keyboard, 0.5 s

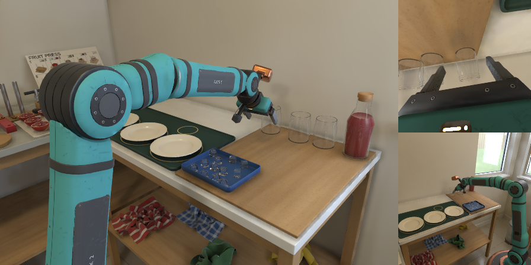R 216 404 1047, 40 74 53, -80 0 60, 96. Camera 500, -2 40 92, 100 4 0

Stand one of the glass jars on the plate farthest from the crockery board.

> d31 f20 w41
